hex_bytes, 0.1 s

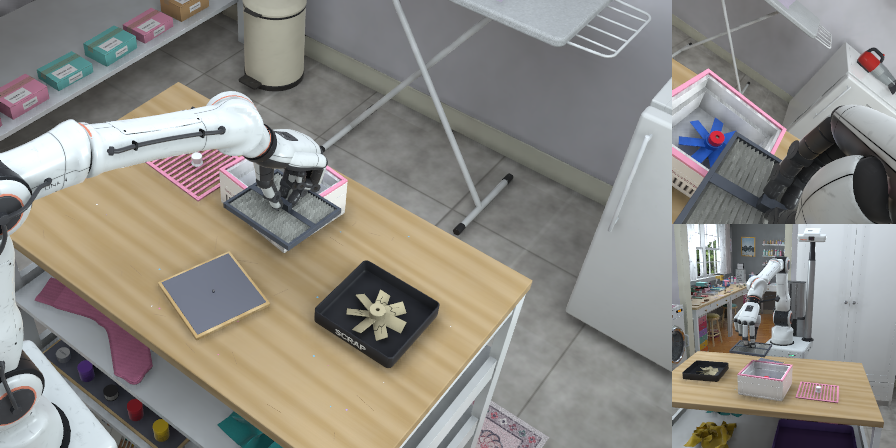R -36 1139 1181, 1 100 -2, 69 1 72, 7, tips 21 51 177, 34 78 178, 9 79 178, -14 60 80, -31 60 73. Base. Camera 1318, 4 71 70, 100 -6 0

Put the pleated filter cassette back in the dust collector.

8D78D57FE802809811FFF800800800800800800800800800800800800800800800800800800
